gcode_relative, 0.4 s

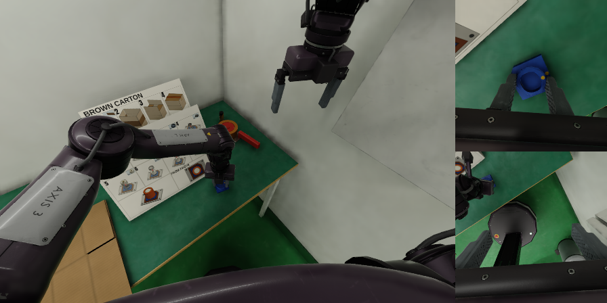R 445 -237 437, 0 0 -100, 0 -100 0, 110. L 494 -44 24, 0 0 -100, -26 -97 0, 40. Base. Camera 131 -14 690, 62 -10 -78, -16 -99 0

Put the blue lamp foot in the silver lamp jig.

T2 G91 G1 X-2.5 Y4.7 Z44.1 A0.1 B0.1 C-3.4 S30.1
